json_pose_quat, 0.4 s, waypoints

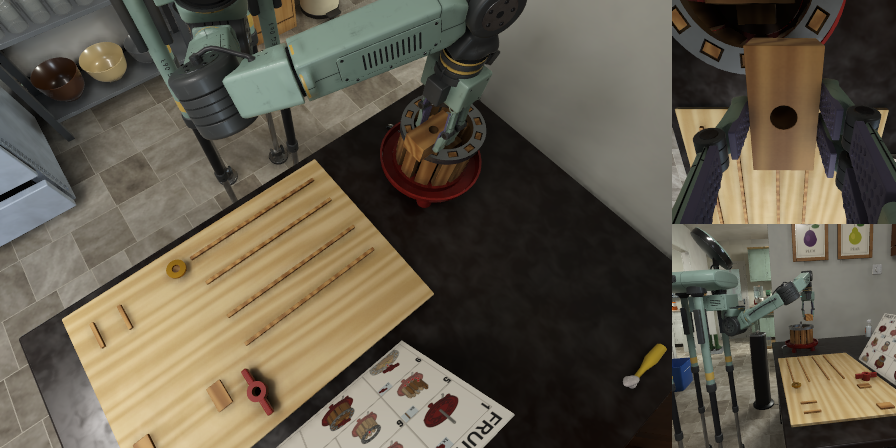R 644 253 1023, 0 -1 -100, 98 18 0, 45. Base. Camera 938 -102 1551, -36 19 -91, 46 89 0
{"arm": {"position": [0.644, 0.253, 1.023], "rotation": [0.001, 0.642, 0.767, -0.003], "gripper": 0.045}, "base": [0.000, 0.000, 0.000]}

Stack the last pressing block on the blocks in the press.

{"arm": {"position": [0.593, 0.339, 1.015], "rotation": [-0.001, 0.643, 0.766, -0.002], "gripper": 0.036}}
